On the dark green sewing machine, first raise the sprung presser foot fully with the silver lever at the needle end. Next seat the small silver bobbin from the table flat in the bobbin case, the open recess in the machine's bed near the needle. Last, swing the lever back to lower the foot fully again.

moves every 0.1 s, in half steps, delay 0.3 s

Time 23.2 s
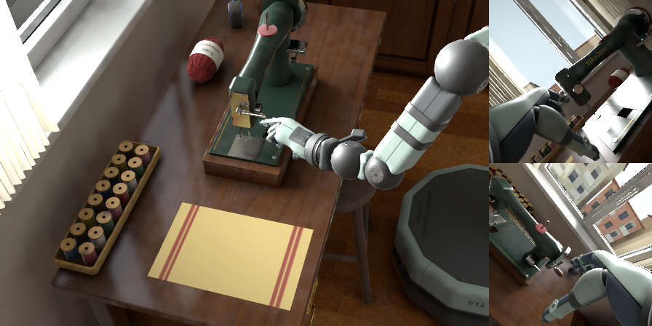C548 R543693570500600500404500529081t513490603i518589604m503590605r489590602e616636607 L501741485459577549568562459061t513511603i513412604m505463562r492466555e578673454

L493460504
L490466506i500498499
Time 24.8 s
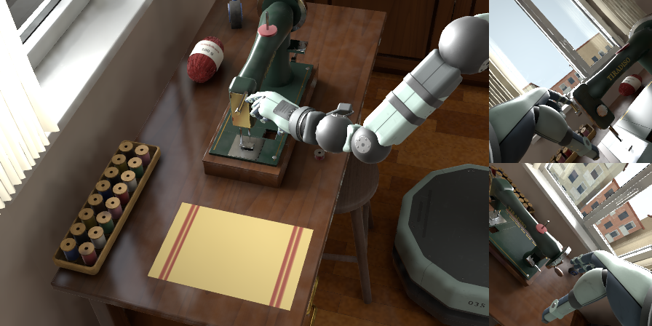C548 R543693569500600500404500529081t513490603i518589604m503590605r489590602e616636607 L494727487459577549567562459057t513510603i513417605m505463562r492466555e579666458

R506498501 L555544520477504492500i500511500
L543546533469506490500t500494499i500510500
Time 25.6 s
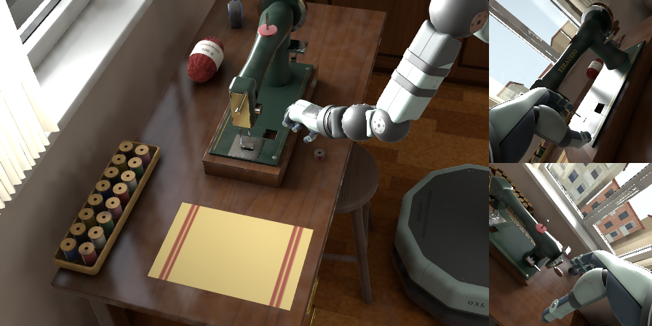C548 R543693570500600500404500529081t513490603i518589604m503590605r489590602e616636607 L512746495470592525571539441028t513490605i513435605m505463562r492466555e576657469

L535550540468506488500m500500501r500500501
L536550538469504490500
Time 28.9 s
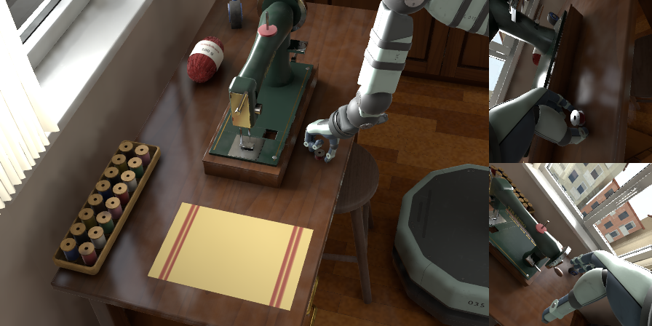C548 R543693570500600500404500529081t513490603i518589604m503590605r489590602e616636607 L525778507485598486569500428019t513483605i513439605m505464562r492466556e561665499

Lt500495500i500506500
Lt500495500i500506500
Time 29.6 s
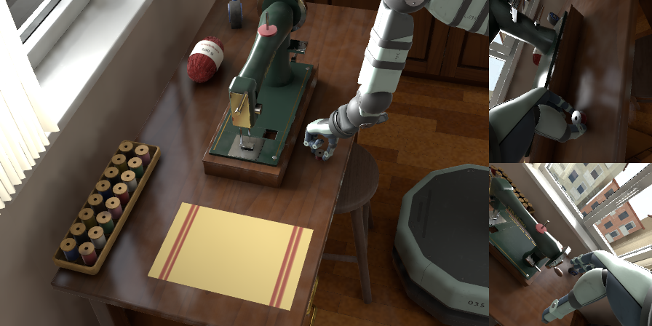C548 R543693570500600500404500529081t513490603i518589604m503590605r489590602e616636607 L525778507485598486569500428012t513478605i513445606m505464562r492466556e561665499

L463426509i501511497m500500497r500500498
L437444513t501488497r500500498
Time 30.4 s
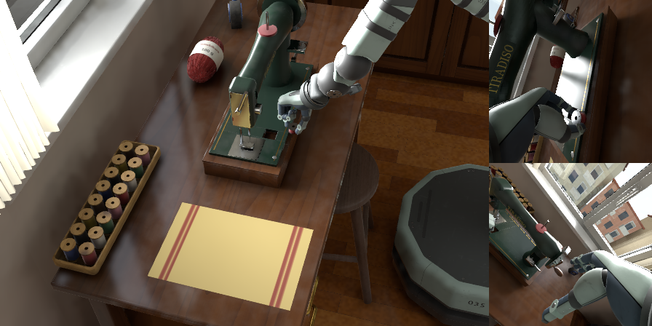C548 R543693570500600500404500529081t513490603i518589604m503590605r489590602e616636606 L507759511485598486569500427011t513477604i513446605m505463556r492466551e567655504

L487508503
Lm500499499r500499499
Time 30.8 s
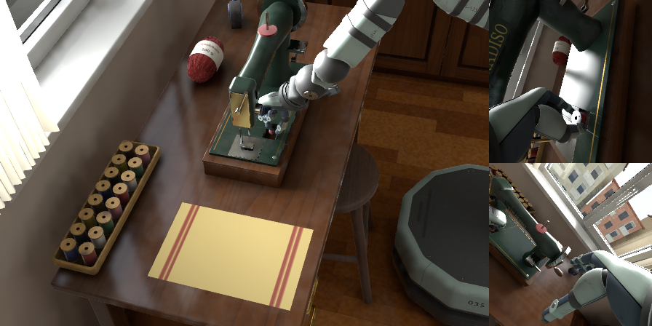C548 R543693570500600500404500529081t513490603i518589604m503590605r489590602e616635607 L498761513485598486569501427010t513477604i513446606m505463554r492465548e563660504

hold
L500502502498500500500
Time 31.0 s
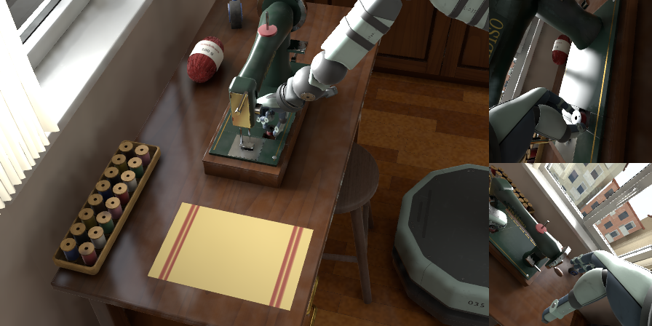C548 R543693570500600500404500529081t513490603i518589604m503590605r489590602e616635607 L497762513485598486569501427010t513477605i513445606m505463553r491465548e563661504

L498506501
L500508502
L502510500
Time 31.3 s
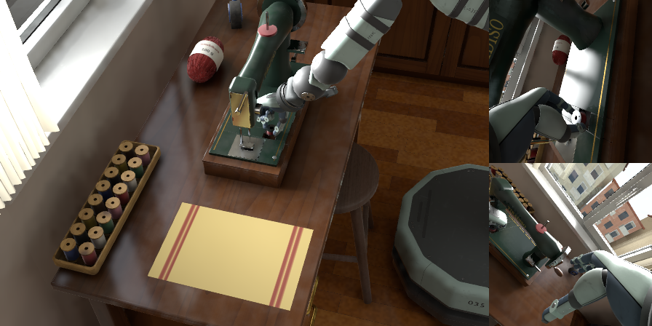C548 R543693570500600500404500529081t513490603i518589604m503590605r489590602e616636607 L497761513485598486569501427011t513477605i513445606m505462553r491465547e562662504

L504510501
L504508501
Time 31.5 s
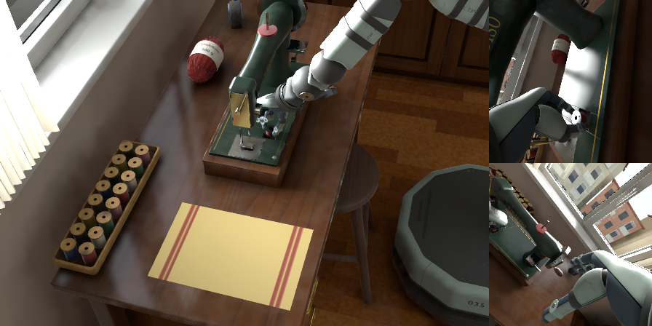C548 R543693570500600500404500529081t513490603i518589604m503590605r489590602e616636607 L496762513485598486569500427011t513477605i513445606m505462553r491464547e562662504

L504498501
hold
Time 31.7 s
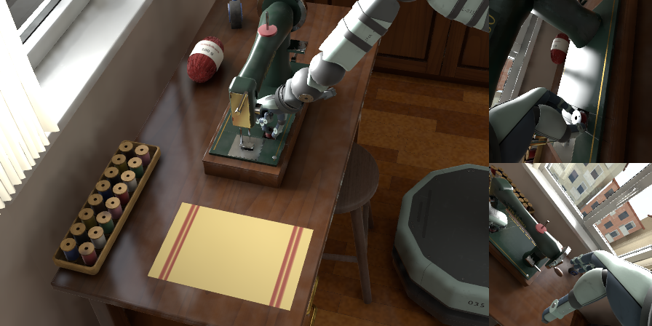C548 R543693570500600500404500529081t513490603i518589604m503590605r489590602e616636607 L496764513485598486569500427011t513477605i513446606m505462553r491464547e562663504

hold
hold
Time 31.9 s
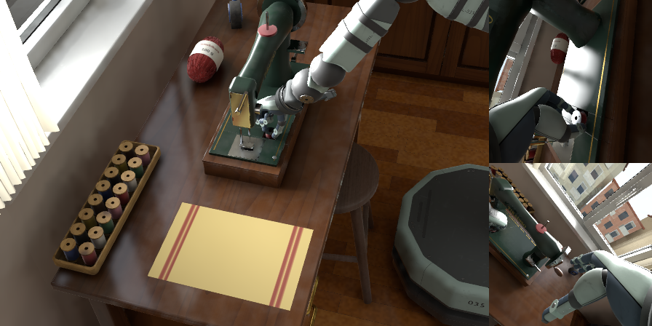C548 R543693570500600500404500529081t513490603i518589604m503590605r489590602e616635607 L496764513484598486569500427011t513477605i513446606m505462553r491464547e561663504

hold
hold
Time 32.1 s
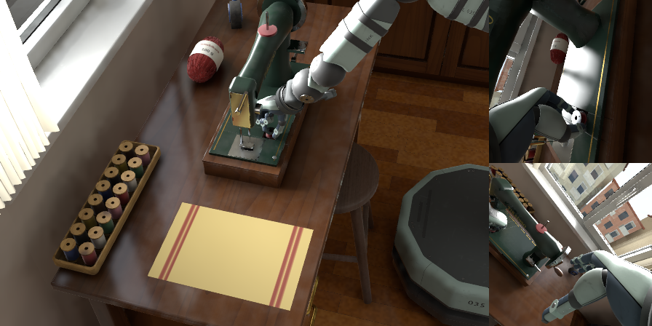C548 R543693570500600500404500529081t513490603i518589604m503590605r489590602e616636606 L496764513485598486569500427011t513477605i513446606m505462553r491464547e562663504

L502496500t500493498i501507498
Lt500499500i500501500
Lt500501500i500499500
hold
Lt500501500i500499500
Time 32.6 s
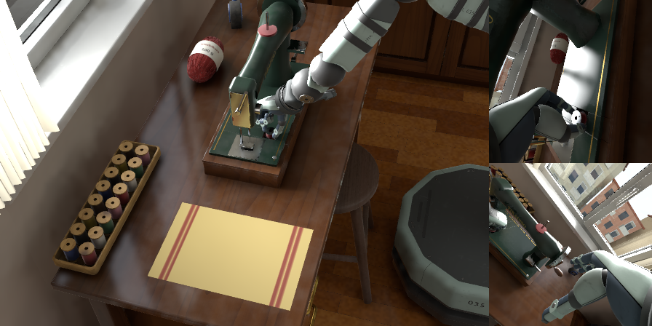C548 R543693570500600500404500529081t513490603i518589604m503590605r489590602e616636607 L496764513485598486569500427011t513478605i512445606m505462553r491464547e562663504

Lt500501500
Lt500505500i500496500
Lt500507500i500492500m500501504r500501503
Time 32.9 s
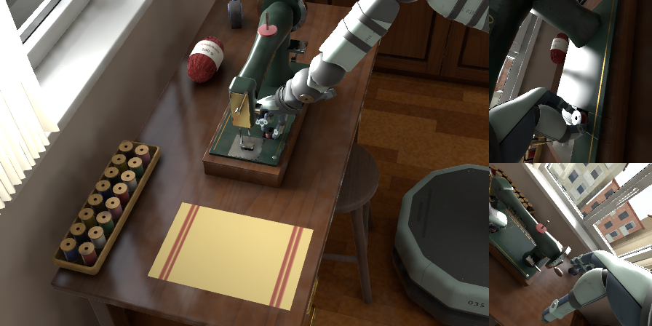C548 R543693570500600500404500529081t513490603i518589604m503590605r489590602e616636607 L496763513485598486569500427013t513479605i512444606m505462553r491464547e562663504

Lt500505500i500494500m500500505r500501504
Lt500502500m500500505r500501505
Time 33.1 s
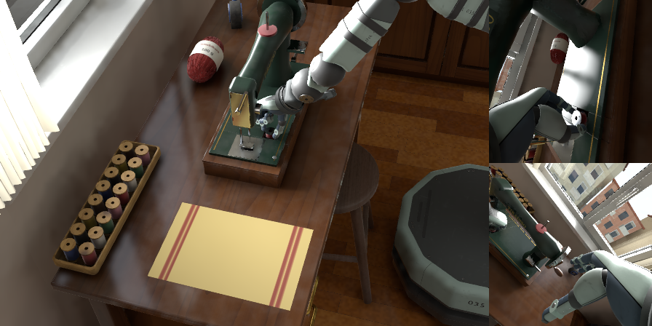C548 R543693570500600500404500529081t513490603i518589604m503590605r489590602e616636607 L496763513485598486569500427014t513479605i512443606m505462553r491464547e562663504

Lm500500505r500501505
Lm500500505
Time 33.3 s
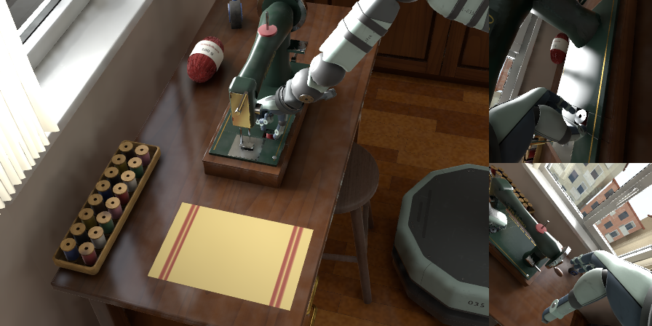C548 R543693570500600500404500529081t513490603i518589604m503590605r489590602e616636607 L496763513485598486569500427021t513484605i512439606m505463554r492465549e562663504

L504494501t500499500m500501504r500500503
L510480500t500503500i500497500
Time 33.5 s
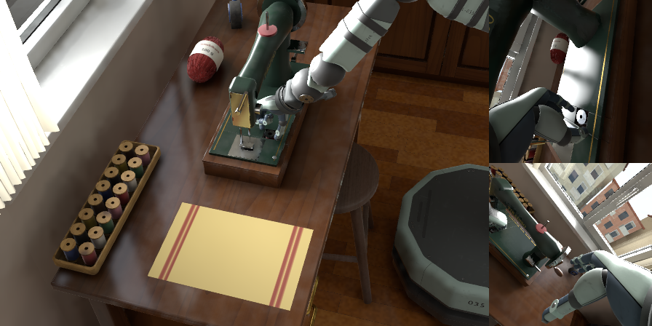C548 R543693570500600500404500529081t513490603i518589604m503590605r489590602e616636607 L496763513485598486569500427023t513485605i512437606m505463557r492466551e562663504

L520464495t500506500i500494500r500500501
L539450485t500510500i500491500
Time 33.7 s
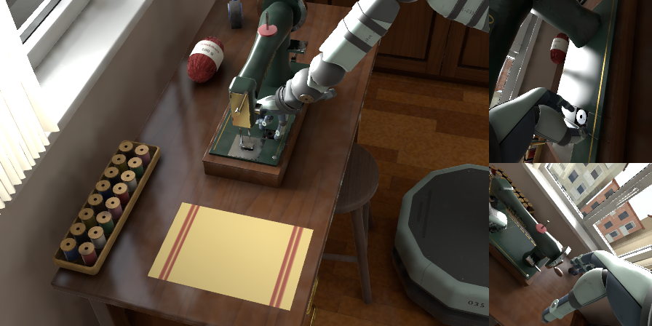C548 R543693570500600500404500529081t513490603i518589604m503590605r489590602e616636607 L496763513485598486569500427022t513485605i512437606m505463560r492466554e562663504

L554442472t500511500i500489500
L561432464505496503500t500512499i500489499
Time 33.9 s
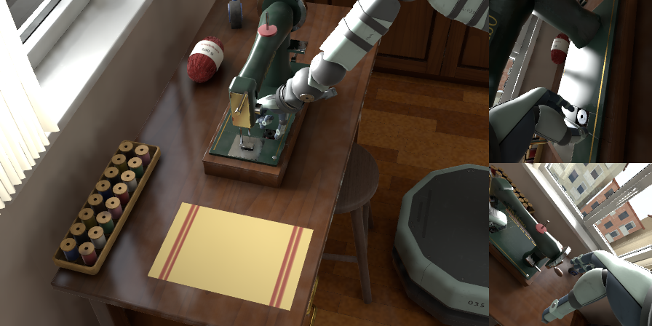C548 R543693570500600500404500529081t513490603i518589604m503590605r489590602e616636607 L497762513485598486569500427022t513485605i512436606m505464562r492466555e562661504

L556422458511494505500t500512499i500488499
L538414456521490507500t500512499i500489499
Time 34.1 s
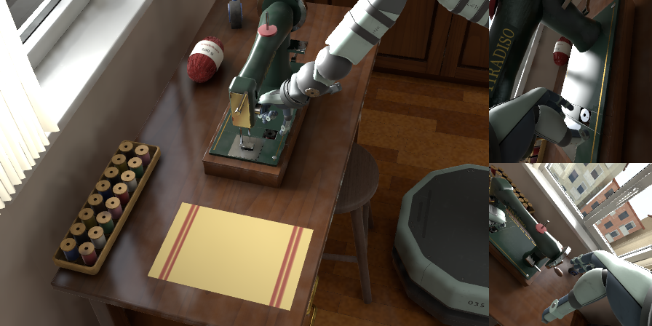C548 R543693570500600500404500529081t513490603i518589604m503590605r489590602e616636607 L500757511485598486569500428029t513489605i512431606m505464562r492466555e566656504

L521412456528488511500t500511499i500490498
L509418455530486514500
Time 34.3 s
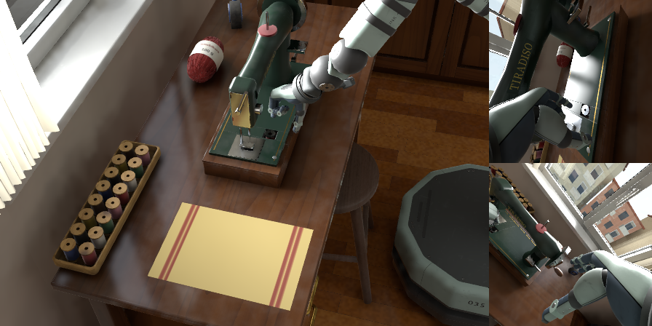C548 R543693570500600500404500529081t513490603i518589604m503590605r489590602e616635607 L507750507484598487570502428040t513496605i512424606m505464562r492466556e571649501

L501426453529486516500
L491438452529486517500
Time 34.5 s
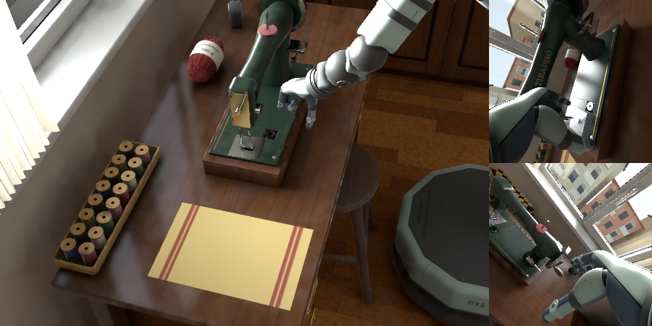C548 R543693570500600500404500529081t513490603i518589604m503590605r489590602e616636606 L511741502481598493572509431051t512504604i512417605m505464562r492466556e578643495

L481448452529488517500
L463458460525490516500
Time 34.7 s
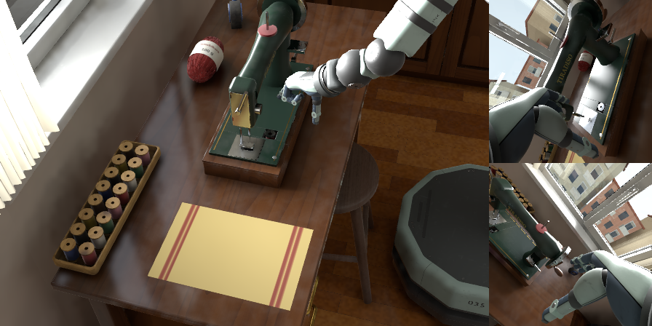C548 R543693570500600500404500529081t513490603i518589604m503590605r489590602e616636606 L512732498476597503575520437059t512510603i512412604m505464562r492466556e584640487

L445468472519492513500
L434484492513494507500
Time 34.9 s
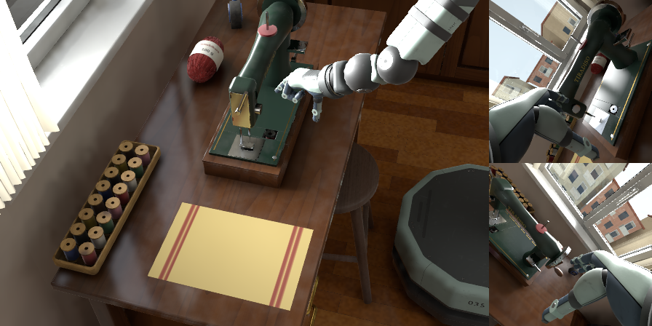C548 R543693570500600500404500529081t513490603i518589604m503590605r489590602e616636607 L511725493470595512576532443061t512511603i512411604m505464562r492466556e588640479

L436502507
L454520511
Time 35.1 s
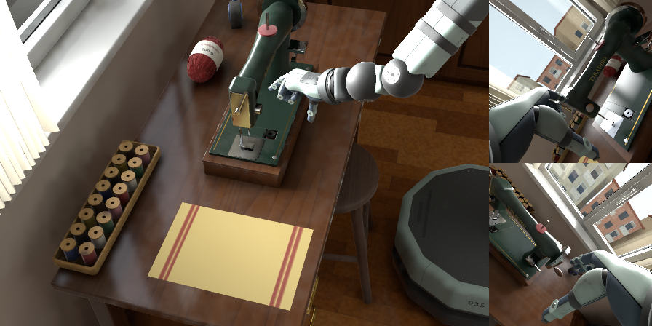C548 R543693570500600500404500529081t513490603i518589604m503590605r489590602e616636607 L507720488464591520576542450061t512511603i512411603m505464562r492466556e589642473

L475530508
L504528499
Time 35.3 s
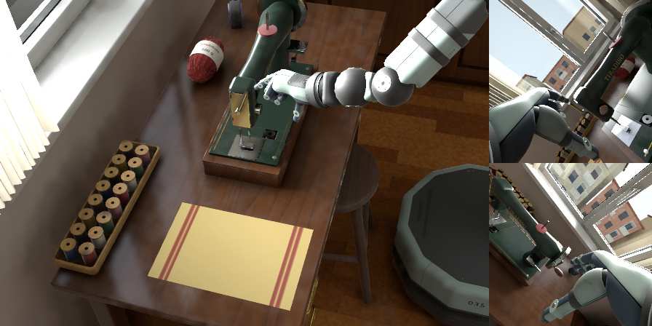C548 R543693569500600500404500529081t513490603i518589604m503590605r489590602e616636607 L499718487461589524576546454061t512511603i512411603m505464562r492466556e586646470

L528520495500500502500
L539518493i501501501
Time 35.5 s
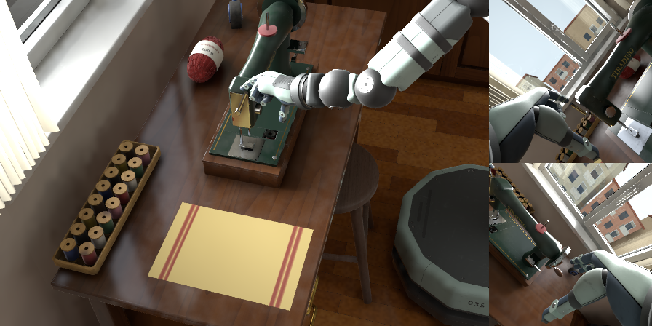C548 R543693570500600500404500529081t513490603i518589604m503590605r489590602e616636607 L493720488461589525576546454061t512511603i512411603m505464562r492466556e582649470

L535520492
L528524495
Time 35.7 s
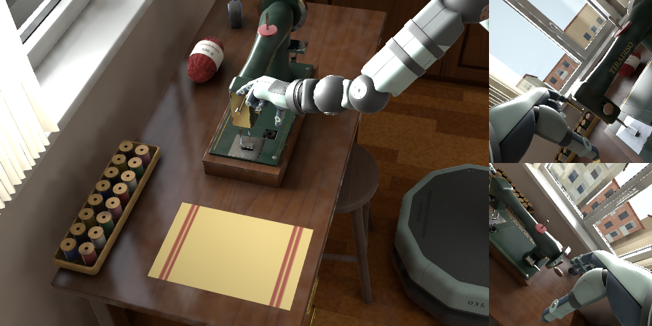C548 R543693570500600500404500529081t513490603i518589604m503590605r489590602e616636607 L493723488460589524576546454061t512511603i512410603m505464562r492466556e581651470

L521524497i501502501
L517524498
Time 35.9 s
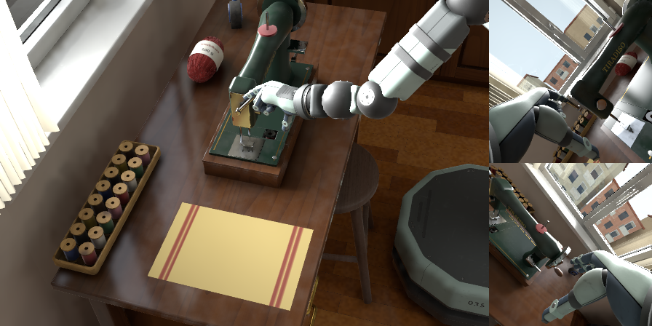C548 R543693570500600500404500529081t513490603i518589604m503590605r489590602e616636607 L497726487460588524575547454062t512511603i512410603m505464562r492466556e582651468

L513522497i500503501
L511522499
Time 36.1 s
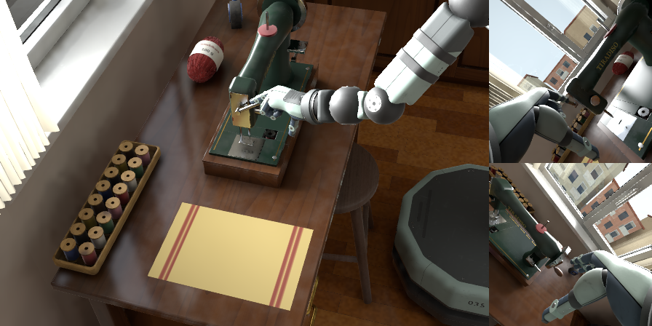C548 R543693570500600500404500529081t513490603i518589604m503590605r489590602e616636607 L499728486460588524575547454062t512511603i513409603m505464562r492466556e582651468

L508520500
hold
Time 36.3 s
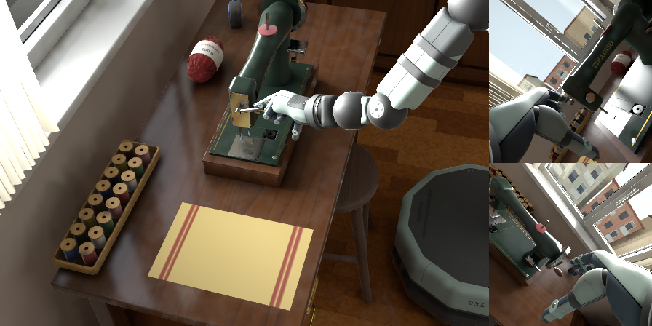C548 R543693570500600500404500529081t513490603i518589604m503590605r489590602e616636607 L501731486460588524575547454061t512511603i513410603m505464562r492466556e582652467

L504504501
hold
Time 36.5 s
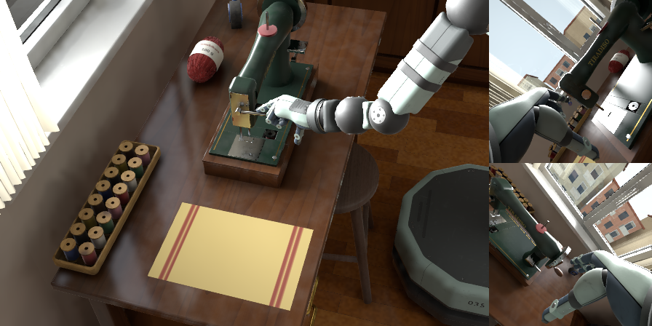C548 R543693570500600500404500529081t513490603i518589604m503590605r489590602e616636607 L502733485460588524575547454061t512511603i513411604m505464562r492466556e581654466

Li500505502
L502500500i501506502
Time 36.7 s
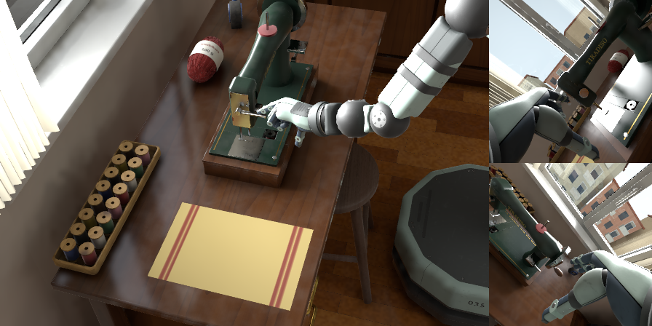C548 R543693570500600500404500529081t513490603i518589604m503590605r489590602e616636607 L502734485459588525575548454062t512511603i513409603m505464562r492466556e581655465

L506486500
L513470497i501506502
L525456492i500504501
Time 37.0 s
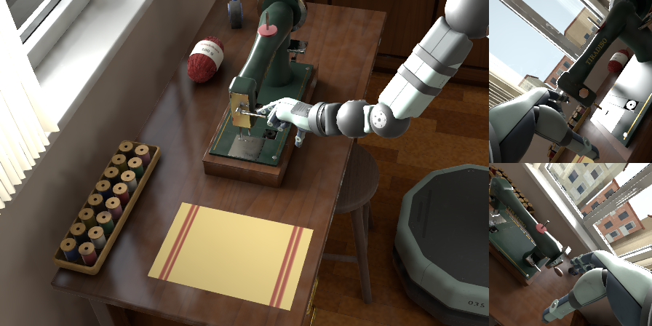C548 R543693570500600500404500529081t513490603i518589604m503590605r489590602e616636607 L502735485459588525575548454062t512511603i512408603m505464562r492466556e581655465

L538448487i499499500
L553446478i499497499e530458522
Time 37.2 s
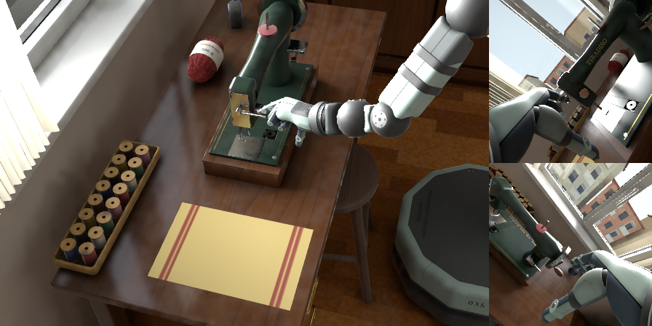C548 R543693570500600500404500529081t513490603i518589604m503590605r489590602e616636607 L502734485460588525575547454061t512511603i513411604m505464562r492466556e581654465

L563446472e519458540
L561450472e512466542
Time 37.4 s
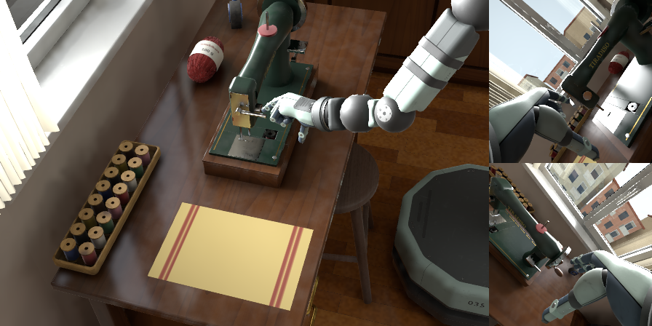C548 R543693570500600500404500529081t513490603i518589604m503590605r489590602e616636607 L504730484460588524576547454059t512511603i513415605m505464562r492466556e584650466

L553454476i500498499e516474527
L540466481
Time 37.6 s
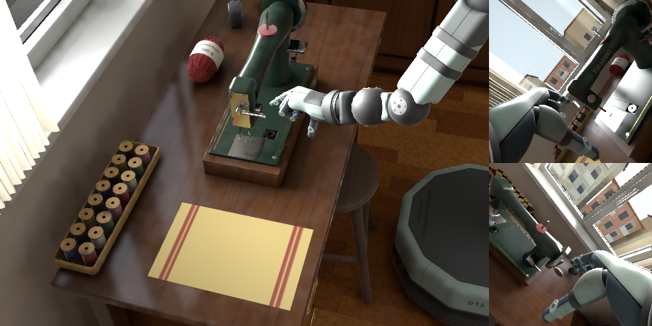C548 R543693570500600500404500529081t513490603i518589604m503590605r489590602e616635607 L512722481460588524575547454060t512511603i513412604m505464562r492466556e589643471

L530478487
L516488494
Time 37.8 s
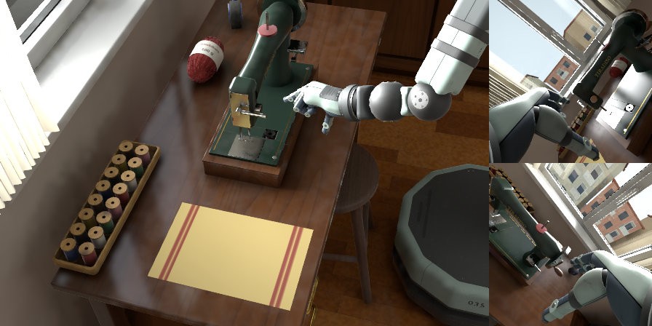C548 R543693570500600500404500529081t513490603i518589604m503590605r489590602e616636607 L517718478460588524576547454059t512511603i512414605m505464562r492466556e590641473

hold
hold
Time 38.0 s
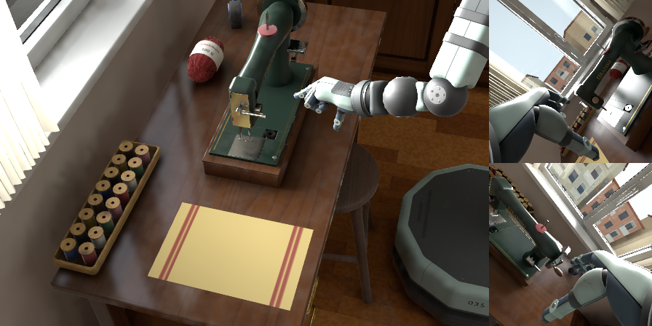C548 R543693570500600500404500529081t513490603i518589604m503590605r489590602e616636607 L521715476460588524576547454059t512511603i513414605m505464562r492466556e593639474

hold
hold
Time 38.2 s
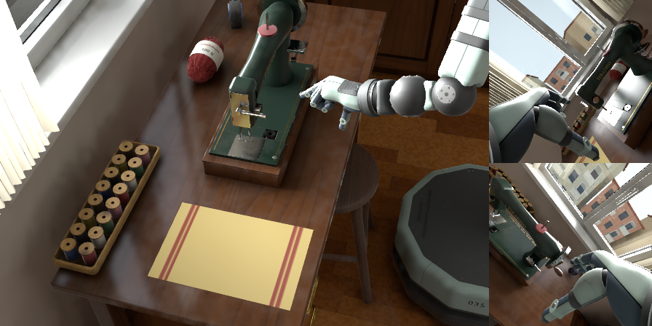C548 R543693570500600500404500529081t513490603i518589604m503590605r489590602e616636607 L523713475460588524575547454059t512511603i513415605m505464562r492466556e594638474

hold
hold
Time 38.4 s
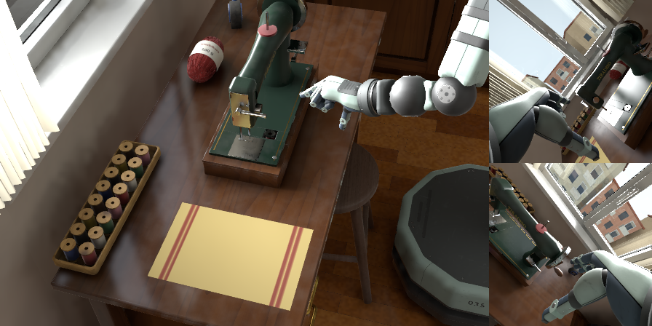C548 R543693570500600500404500529081t513490603i518589604m503590605r489590602e616636607 L523713475460588524575547454059t512511603i513415605m505464562r492466556e594638474

hold
hold
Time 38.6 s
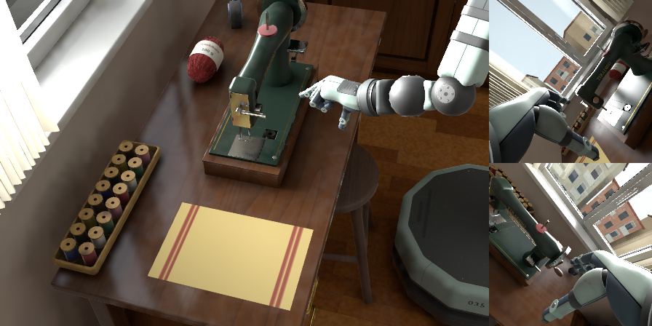C548 R543693570500600500404500529081t513490603i518589604m503590605r489590602e616636607 L523713475460588524575547454059t512511603i513415605m505464562r492466556e594638474

hold
hold
